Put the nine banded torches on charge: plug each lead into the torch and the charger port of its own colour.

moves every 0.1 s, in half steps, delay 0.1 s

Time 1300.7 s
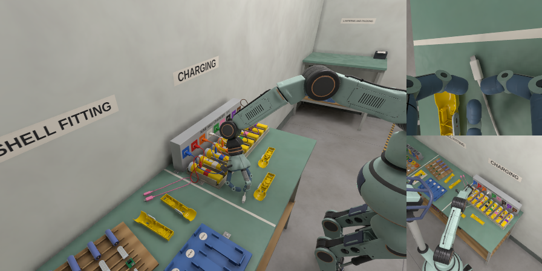C532 R535660398518583447474556579020t500483632i515509632m482510632e595559422

R507512495502526500500t500503499i496497498m503498498
R509514495504530502500t500500501i500499500m502499500
R507518495504522500500t500499500
R504522496502510500500i502501501
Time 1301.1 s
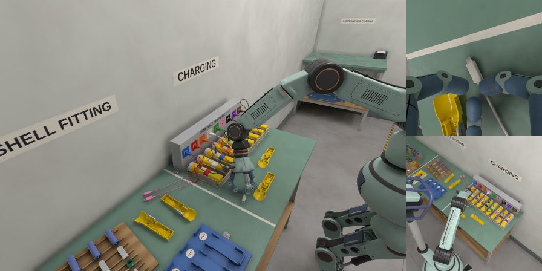C532 R536663397507584447489554584016t500484632i513507632m485508632e597554423

R502520496
R500514498
hold
R500508498
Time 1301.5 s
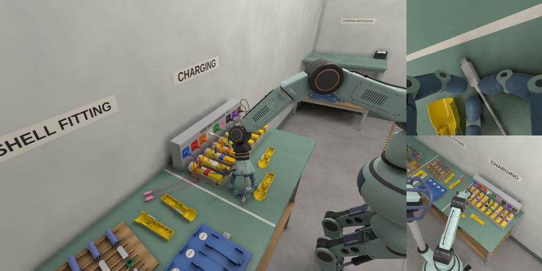C532 R536666396505585447491553584017t500483632i514507632m486507632e596554423

R500508498498500500500i501502501m500502501
Rm500503501
Rt500505500i496500501m504500501
Ri496499501
Rt500505500i496499500m504499500
Rt500504500i495499500m505499500
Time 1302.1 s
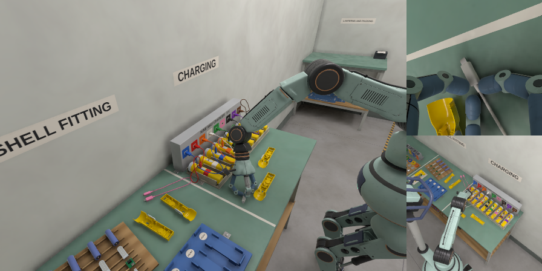C532 R536666397505585447491553584012t500486632i513506633m487506632e596554423

Rt500504500i495499500m505499500
Rt500504500i495499500
Rt500499500i499501499m501501499
Rt500501499i496499497m504500497
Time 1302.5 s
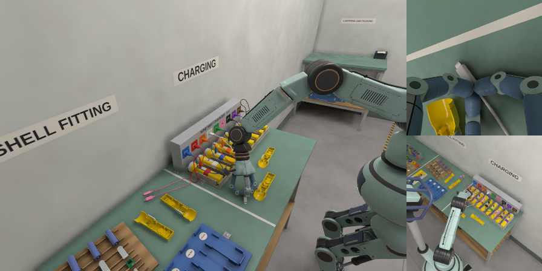C532 R536666396505584447491554584004t500490632i509504633m490504633e596554423

Rt500502498i495499496m505499496
hold
Rt500503499i495498497m506499497
Rt500503499i494498497
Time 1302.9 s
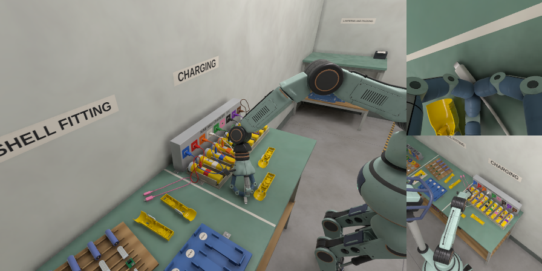C532 R536666396505584447491554584002t500491631i509504632m491503631e596555423

Ri493498496m507498496
R500504498t500503498i493497495
R500500498i492497494m508497495
R500494498t500504498i491497494m509497494
R500484498t500505498i491496494m509496494
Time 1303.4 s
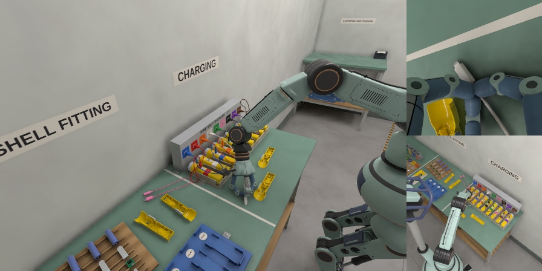C532 R536666396505584447491554584000t500493630i508503632m492503631e596554423

R500478500t500505497i490495493m510496493
R500474500t500503499i493497496m507498496
R500470500t500501500i496498498m504499498
R500474500t500502502i501501501m499502501
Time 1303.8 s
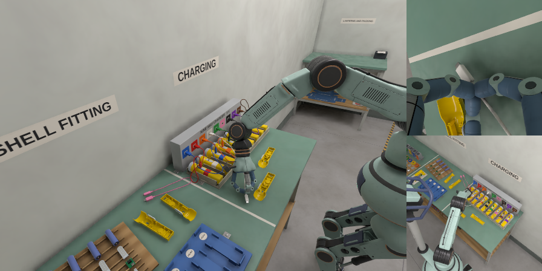C532 R536661396505584446491554584000t500493631i507504632m492503631e598551423

R500480500t500503502
R500488500t500504501
Rt500505500
Rt500502498i497497498m503498498
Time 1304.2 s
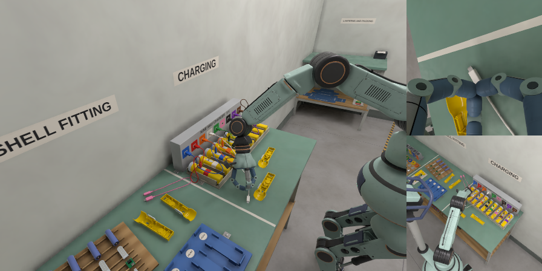C532 R536657396505584446491554584001t500496633i509506633m491506633e599548422

Rt500506495i491494493m509495494
Rt500503497i494496496m505496497
Rt500502499i497497498m503497498
R502500502500498500500t500501499m503498498
R505498507502492500500t500496500i502500499m499500499
R509498511504484500500t500489500i506503499m495502500
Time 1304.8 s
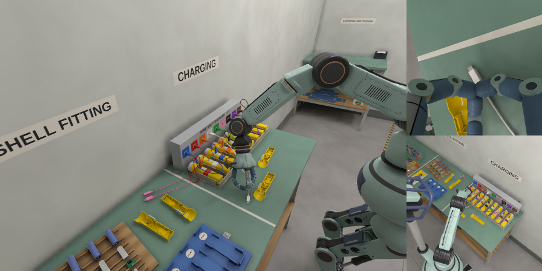C532 R537657397506584447490554584000t500495633i507505633m492505633e599549423

R511498513506478501500t500488500i507504499m493503500
R511498513506476501500t500492500i505503500
R511498513506474501500m497502500
R511498511506476501500
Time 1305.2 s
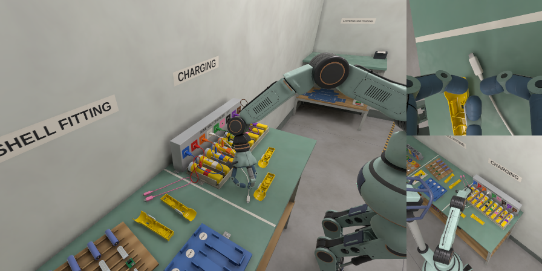C532 R539657400514586452476550583017t500483633i514508632m486508632e599549422

R509498511504482502500
R507498509504486502500
R505500509504490500500
R504500504502494500500
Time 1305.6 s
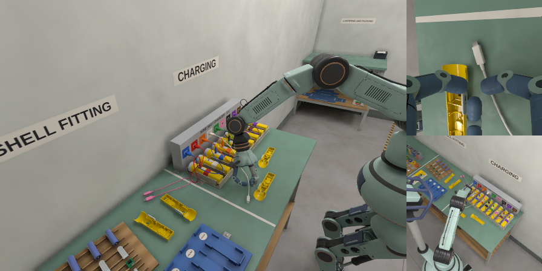C532 R541656402519588457464547580018t500483633i514509632m485509632e599549422

hold
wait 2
Rm504498501
hold
Rm504497501
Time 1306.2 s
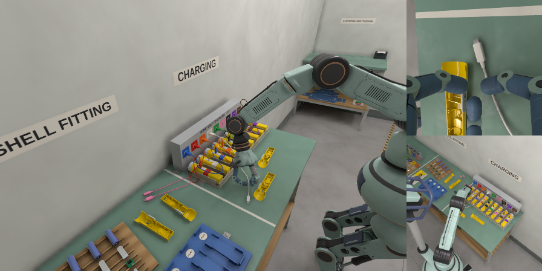C532 R542656402520588458463547580017t500483633i514509632m486508633e599549422

Rm504497501
Rm504497501
Rm504498501
Rm502499502
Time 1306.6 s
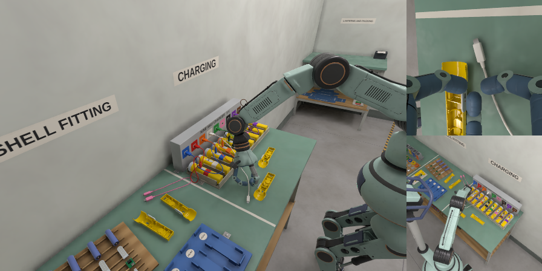C532 R542656402520588458463547580013t500483633i514509632m491505635e599549422

Rm500500502
Rm499501503
Rm498501503
Rm498501503
Rm498501503
Rm498501503
R500508500m498502503
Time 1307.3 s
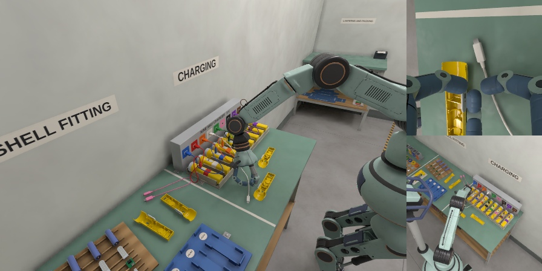C532 R542656402520588458463547580014t500483633i514509632m489506641e599549422

R500518500m497502503
R500528500m497502503
R498530500m497502503
R488522499m497502502
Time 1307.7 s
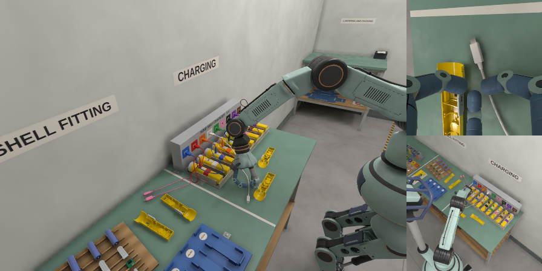C532 R542660402520588457463547580017t500483633i514509632m487508644e598551422

R478512496m498501502
R471506493
R467504493m499502502
R465504493m499505502
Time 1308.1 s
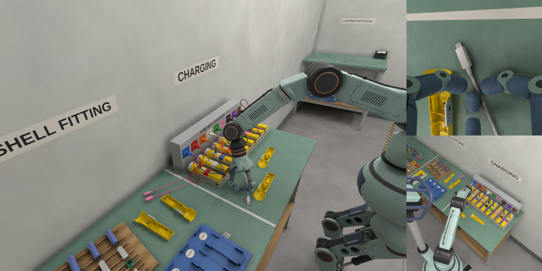C532 R537663401520588458463547580018t500483633i514509632m484507646e595559421

R465502493m499509503
R465504491m498511503
R465504493m498511502
R465506493m497511502
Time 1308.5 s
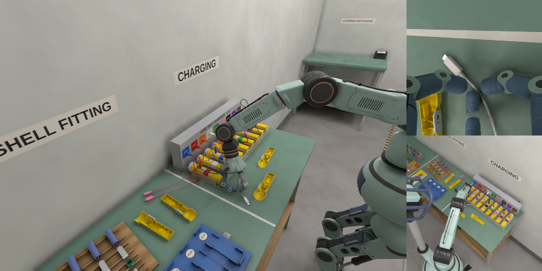C532 R530663400520588458463547580019t500483633i514509632m483507647e592564420

R465506493
R465506493m499510502
R469504493m500507501
R482496496
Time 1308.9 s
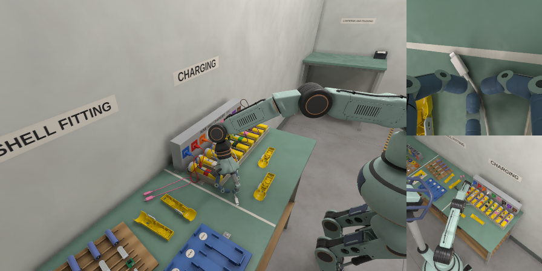C532 R522663399520588458463547580021t500483633i514509632m480510647e590577418

R498488498
R502488500
hold
hold
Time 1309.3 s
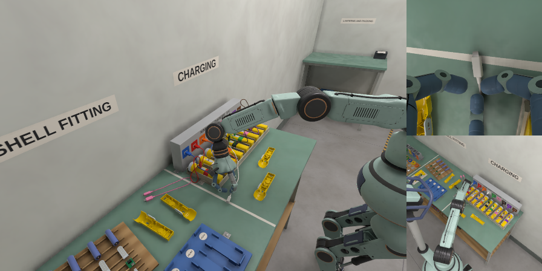C532 R521661398520588458463547580023t500483633i514509632m481516648e590576418

hold
R508498499498508500500m491501486
R516498498496518498500m492500485
R520498496492528497500
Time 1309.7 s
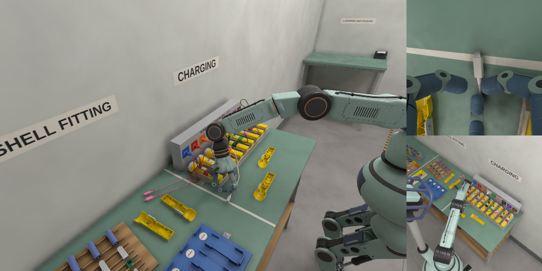C532 R522660398518588456466548581024t500483633i514509632m478515641e591571419

R520498496490536497500m502498495
R520498498490538497500m509495499
R520498496492532499500t500501499i499499499m502498498
R518498496494524499500t500505498i495496497m504497497
